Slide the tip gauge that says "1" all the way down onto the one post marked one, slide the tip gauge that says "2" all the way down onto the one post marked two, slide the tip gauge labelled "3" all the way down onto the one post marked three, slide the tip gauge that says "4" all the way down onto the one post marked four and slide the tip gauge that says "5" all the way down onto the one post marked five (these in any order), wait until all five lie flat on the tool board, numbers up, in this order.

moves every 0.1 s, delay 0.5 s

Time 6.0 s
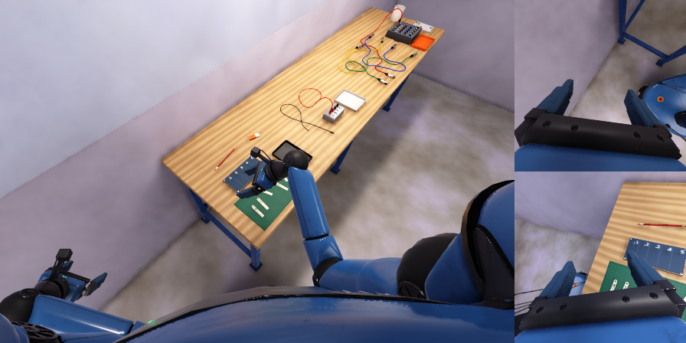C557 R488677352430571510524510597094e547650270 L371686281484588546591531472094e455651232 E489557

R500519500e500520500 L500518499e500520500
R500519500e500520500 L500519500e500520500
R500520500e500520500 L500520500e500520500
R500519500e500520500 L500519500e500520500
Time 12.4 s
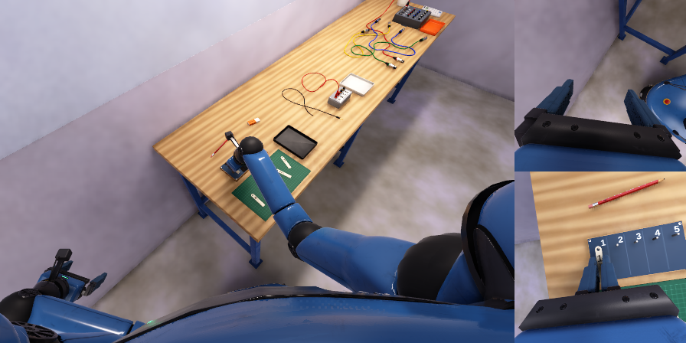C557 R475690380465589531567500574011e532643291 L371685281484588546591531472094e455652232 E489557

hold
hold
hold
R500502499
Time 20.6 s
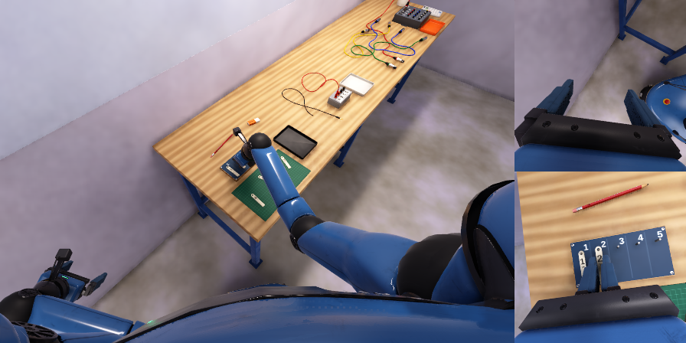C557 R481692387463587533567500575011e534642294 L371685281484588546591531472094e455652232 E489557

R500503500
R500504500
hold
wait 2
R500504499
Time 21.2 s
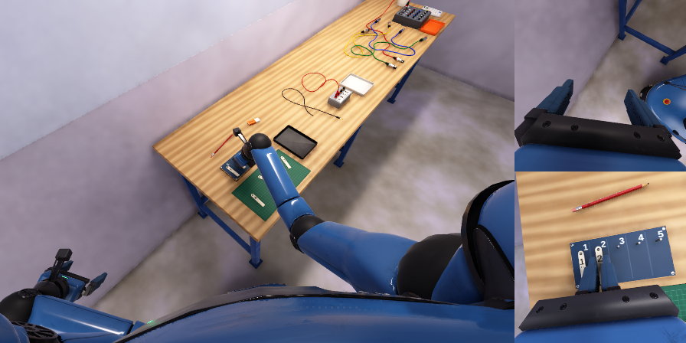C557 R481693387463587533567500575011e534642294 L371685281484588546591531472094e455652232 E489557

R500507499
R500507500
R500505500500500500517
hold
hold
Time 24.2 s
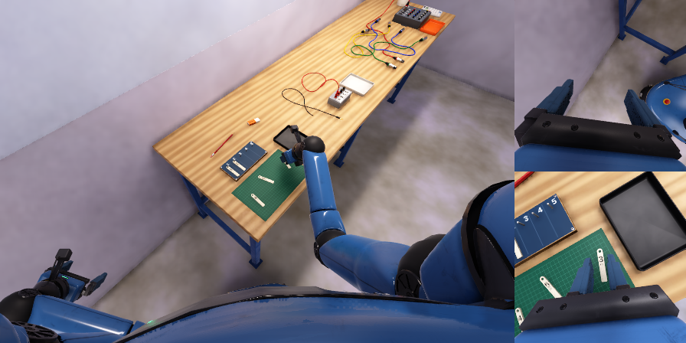C557 R531694393475586545588500548028e549647286 L371685281484588546591531472094e455652232 E489557

R500510499
R500507500
hold
R500500500
R500500500500500501472
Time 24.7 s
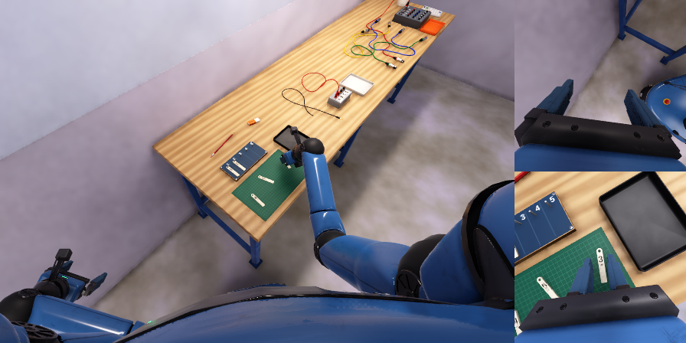C557 R531696393475585546588500548028e549647286 L371685281484588546591531472094e455652232 E489557

hold
hold
hold
hold
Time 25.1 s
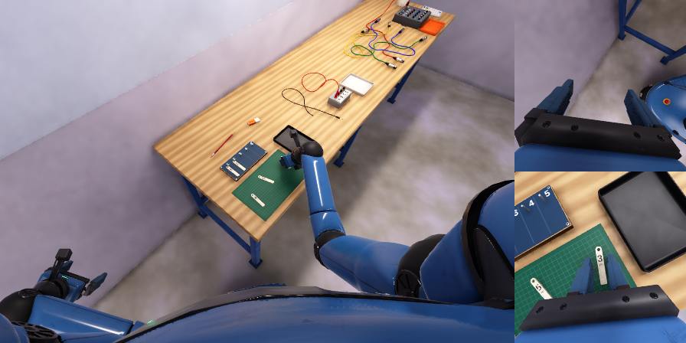C557 R531699393475585546588500548028e549647286 L371685281484588546591531472094e455652232 E489557

hold
R500499500
R498493500
R493486500500499500500
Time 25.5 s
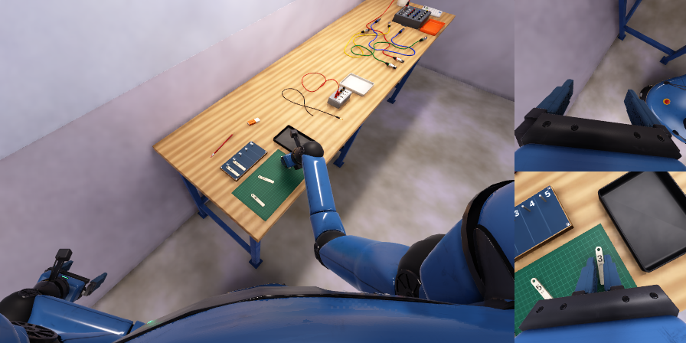C557 R531699393475585546588500548011e549647286 L371685281484588546591531472094e455652232 E489557

R485481500500496500500
R476480501500494500500
R466483501500493500500
R459488501500491500500
R456494501500490500500
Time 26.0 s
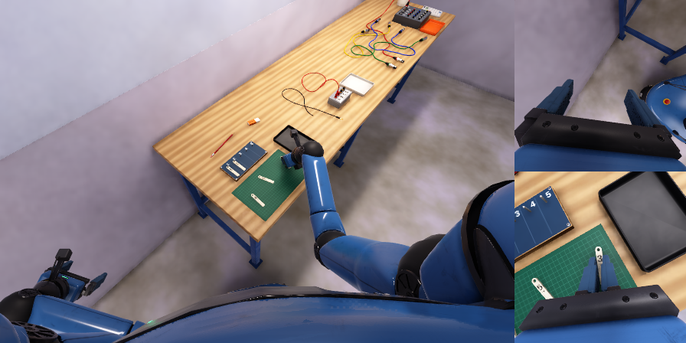C557 R531698393475585546588500548011e549647286 L371685281484588546591531472094e455652232 E489557

R456498501500490500500
R456499501500490500500
R458500501500490500500
R465501500500492501500
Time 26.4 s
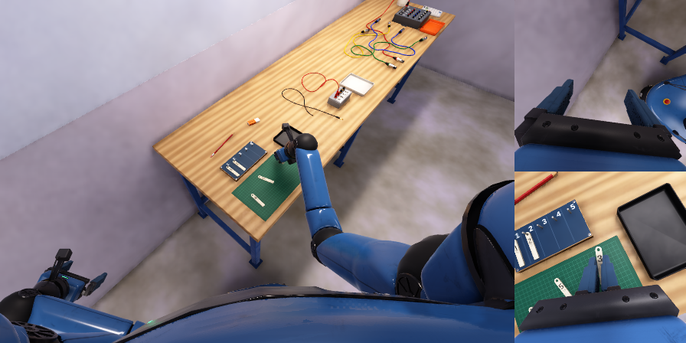C557 R521690393471585544584500554011e547646288 L371685281484588546591531472094e454652232 E489557

R472503500500494501500
R482504500500496500500
R490504500500497500500
R496505500
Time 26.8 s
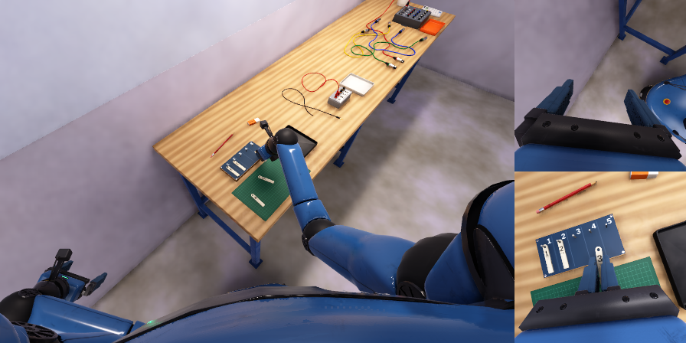C557 R499689394465585538573500568011e539643295 L371685281484588546591531472094e455652232 E489557

R498504500
R499502500
R500502500
hold
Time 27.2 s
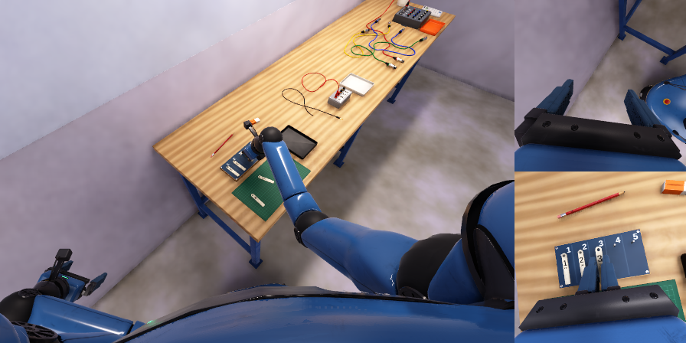C557 R489690394462585535568500573011e537641297 L371685281484588546591531472094e455652232 E489557

hold
hold
R500500500
R500501500
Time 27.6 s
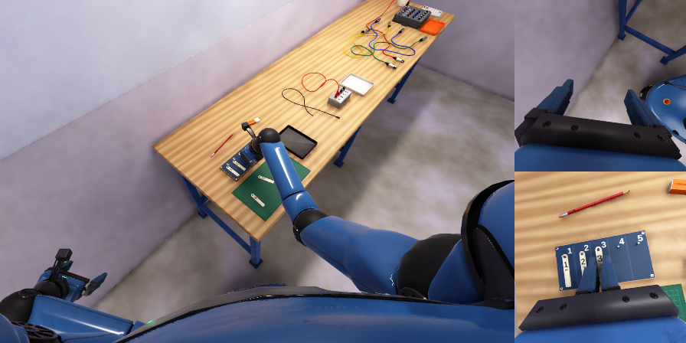C557 R487692394461585535567500574011e536640298 L371685281484588546591531472094e455652232 E489557

R500503500
R500504500
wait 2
R500500500
hold
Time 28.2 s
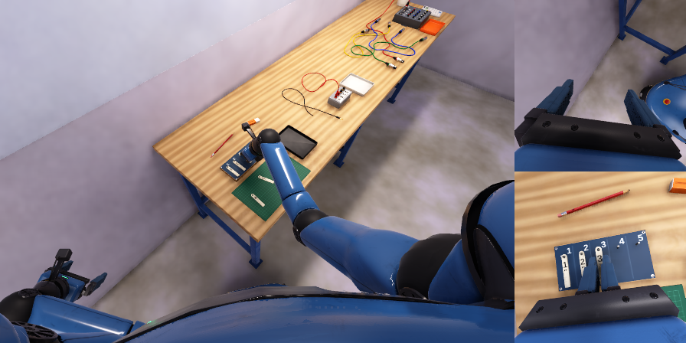C557 R487692394461585535567500574011e536640298 L371685281484588546591531472094e455652232 E489557

hold
R500503500
R500507500
R500507500
R500505500500500500517
hold
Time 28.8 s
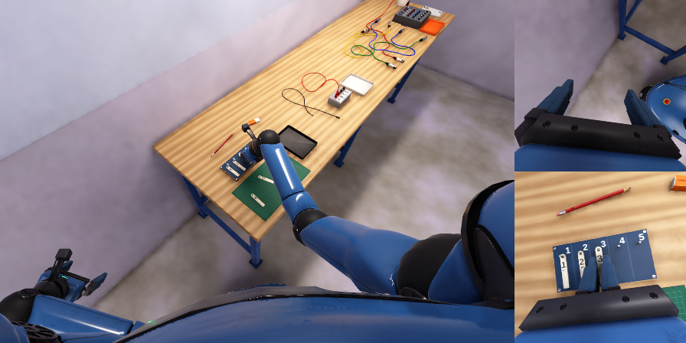C557 R487694394461585535567500574011e536640298 L371685281484588546591531472094e455652232 E489557

hold
hold
hold
hold
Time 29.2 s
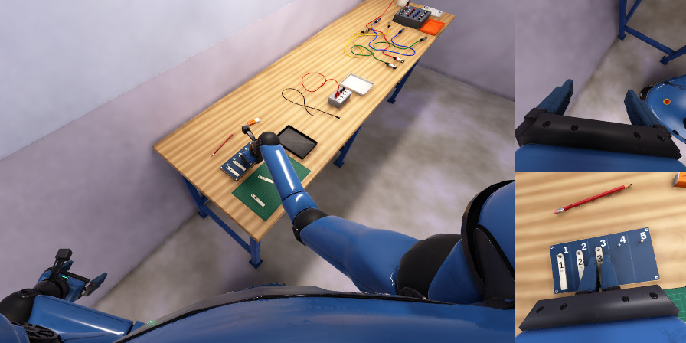C557 R487696394461585535567500574011e536640298 L371685281484588546591531472094e455652232 E489557

hold
R501495497
R502490492
R505486484
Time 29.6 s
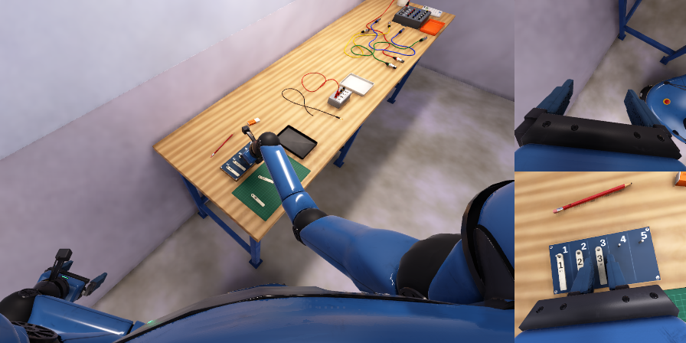C557 R487697394461585535567500574028e536640298 L371685281484588546591531472094e455652232 E489557

R507486474499501499500
R510488464499502498500
R512492457499502498500
R513497453498502499500
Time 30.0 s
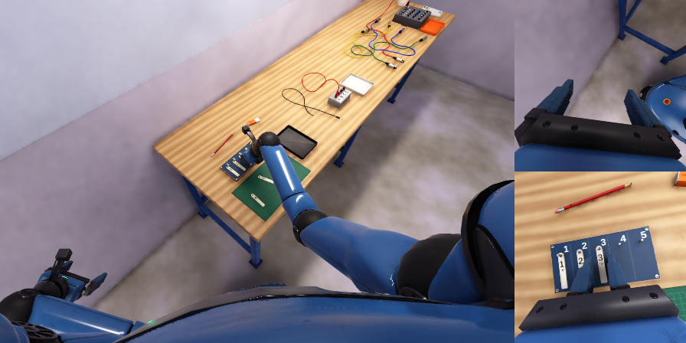C557 R488695393461585535567500574028e536640298 L371685281484588546591531472094e455652232 E489557

R514500453498502499500
R514501454498502498500
R513502455498502498500
R510506461
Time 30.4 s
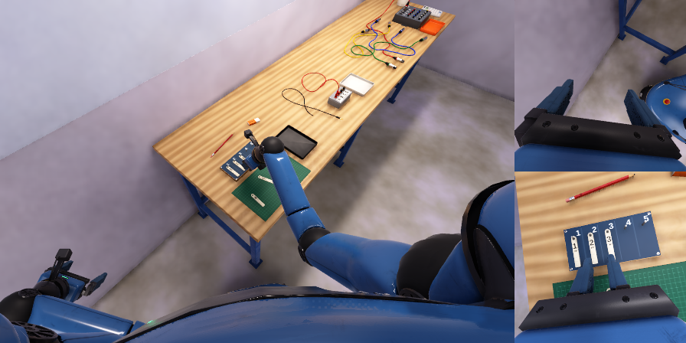C557 R491690381463586535568500573028e539646287 L371685281484588546591531472094e455652232 E489557

R508510469499501499500
R506510480
R503508489499500499500
R501505496
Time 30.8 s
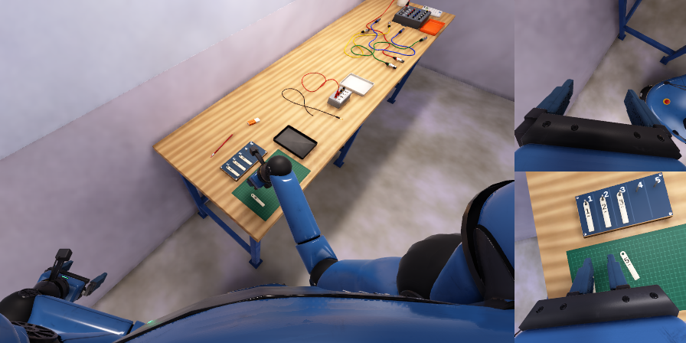C557 R497689360466588534571500571028e545651269 L371685281484588546591531472094e454652232 E489557

hold
hold
hold
R500505499
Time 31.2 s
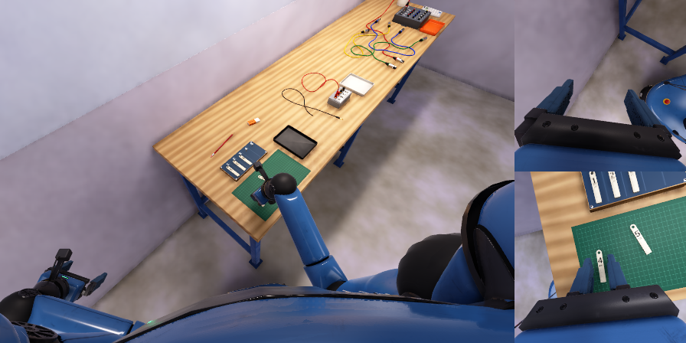C557 R500693349468589533572500570028e550653257 L371685281484588546591531472094e454652232 E489557

R500511499500501500500
R500512499
R500510500
R500507500
R500503500
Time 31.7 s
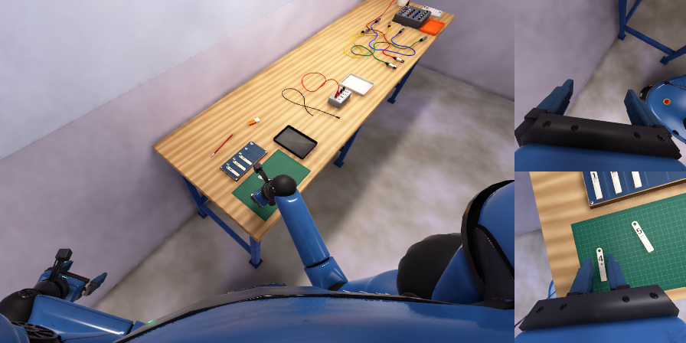C557 R500694348468589533572500570028e550653256 L371685281484588546591531472094e455652232 E489557

hold
R501500500499500501472
hold
R500500500500500500500
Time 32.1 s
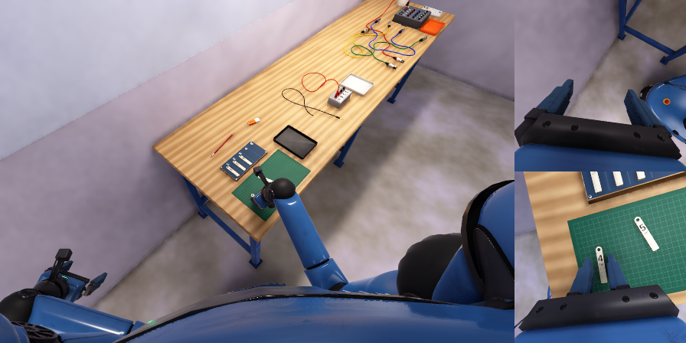C557 R500698348469589533572500569028e550653255 L371685281484588546591531472094e455652232 E489557

hold
hold
hold
R500499500
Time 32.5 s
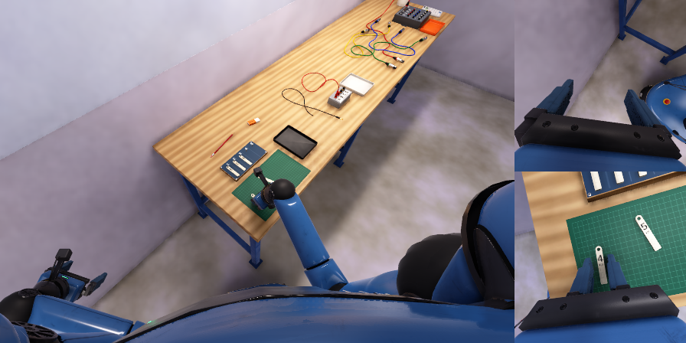C557 R500699348468589533572501569028e550653255 L371685281484588546591531472094e455652232 E489557

R500493503
R499486507
R498481515
R497480524500499500500
R496483534
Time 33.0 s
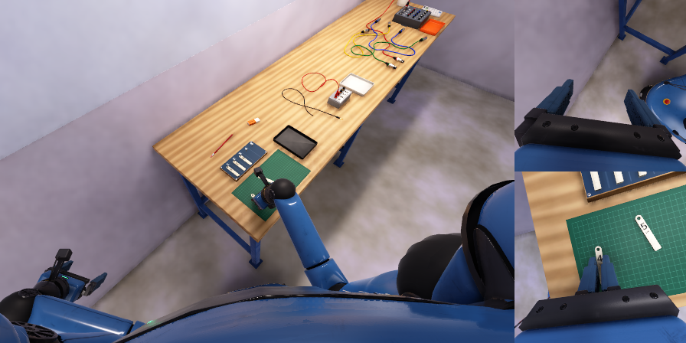C557 R500699348468589533572501569011e550653255 L371685281484588546591531472094e455652232 E489557

R495489541500498500500
R494494544500498500500
R495498544
R495499543500498500500
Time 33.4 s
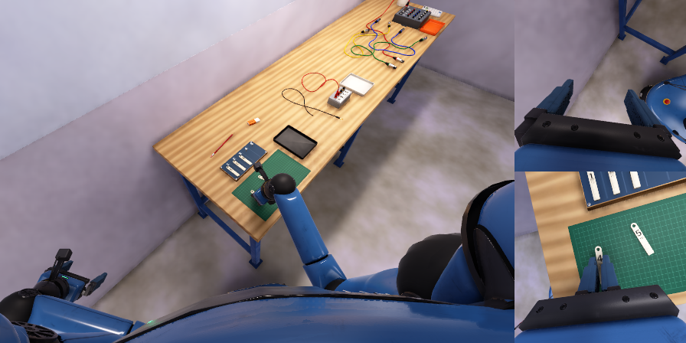C557 R500694351468589533572500569011e549653259 L371685281484588546591531472094e454652232 E489557

R494499543
R494499543501499500500
R495499542501498500500
R496501536
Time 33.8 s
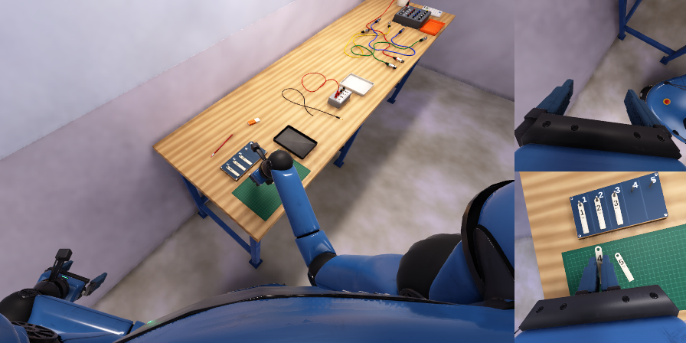C557 R498689370467589531570501571011e542649279 L371685281484588546591531472094e455652232 E489557

R497503528
R498504518
R499504510
R499505504
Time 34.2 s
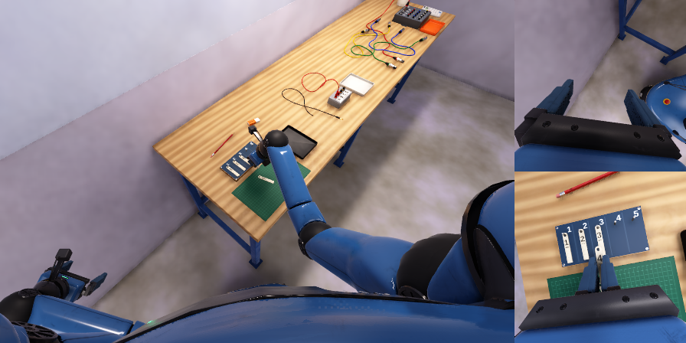C557 R495689387466589531569501573011e539643293 L371685281484588546591531472094e455652232 E489557

R500504501500499500500
R500503500
hold
R500501500
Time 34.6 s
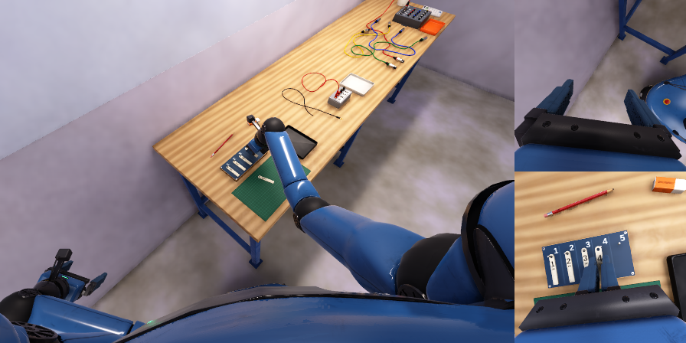C557 R494690400466589530567501574011e536636305 L371685281484588546591531472094e455652232 E489557

hold
hold
hold
hold
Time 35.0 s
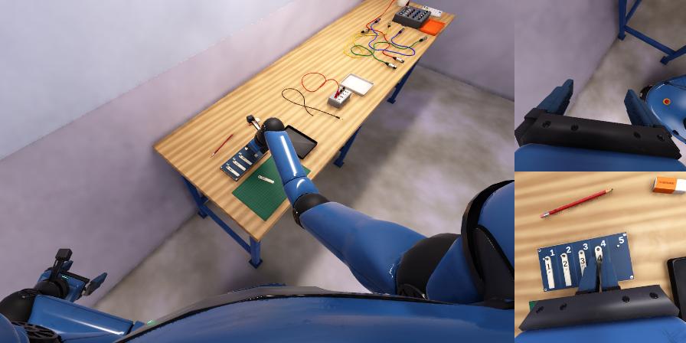C557 R494692401465589530567501574011e536635307 L371685281484588546591531472094e455652232 E489557

hold
R499502500
R499503500
R500503500
R500502500
hold
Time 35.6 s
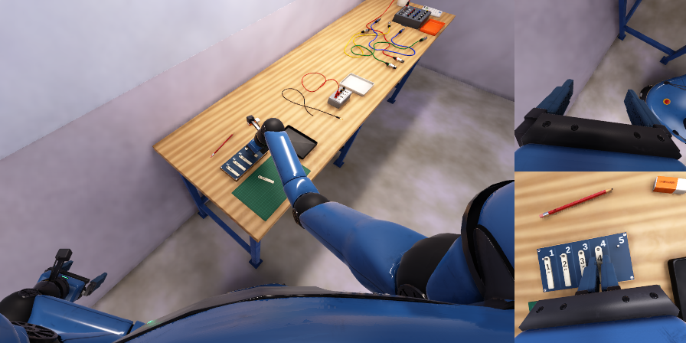C557 R494692401465589530567501574011e536635307 L371685281484588546591531472094e455652232 E489557

hold
hold
hold
hold
